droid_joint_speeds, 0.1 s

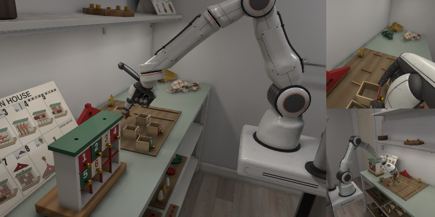R joints -13 23 111 -79 53 142, 695 -9 985, 46 4 -88, 9 -100 0, 25, tips 21 34 176, 22 98 178, 9 62 91, -14 58 81, -31 58 74. Torso joints 568. Base. Camera 232 948 1427, 27 -88 -38, -94 -32 7

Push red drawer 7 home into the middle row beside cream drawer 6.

[-0.45, -0.21, 0.21, 0.20, 0.38, 0.10, 0.93, 0.000, 0.000, 0.000, 0.000, 0.000, 0.000, 0.000, 0.018, -0.014, 0.004, 0.016, -0.016, -0.005, 0.009, -0.014, 0.000, 0.000, 0.000, 0.00]
